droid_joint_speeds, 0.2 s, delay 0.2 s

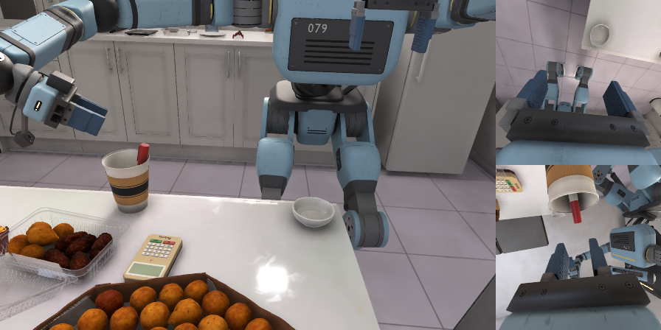R joints 87 62 -98 63 149 -99 -108, 613 -520 196, -27 81 -52, -95 -31 1, 36. L joints 102 13 -86 84 -79 98 -107, 589 -16 345, 0 0 -100, 0 -100 0, 94. Torso joints 229. Camera 1190 -218 411, -89 -3 -45, -5 100 3

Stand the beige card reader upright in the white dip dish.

[0.08, -0.11, 0.00, -0.06, -0.15, -0.09, -0.02, 0.19, 0.00, 0.00, 0.00, 0.00, 0.00, 0.00, 0.00, 0.00, 0.000]
